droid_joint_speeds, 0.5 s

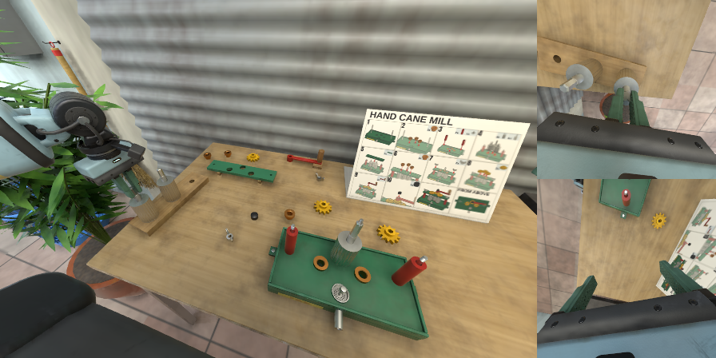R joints 2 135 38 93 129 -89 88, 490 -349 308, -1 -1 -100, 86 51 -1, 110. L joints 140 83 -104 109 -86 95 -70, 427 473 135, 0 0 -100, -99 10 0, 12. Torso joints 366. Base. Head 17 41. Camera 209 25 475, 72 22 -66, 29 -96 0

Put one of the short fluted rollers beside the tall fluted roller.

[0.01, 0.00, 0.00, 0.00, 0.00, -0.01, 0.00, 0.00, 0.34, -0.26, 0.08, 0.09, 0.32, 0.29, 0.35, 1.00, -0.003, 0.000, 0.000, 0.000, 0.00, 0.00]
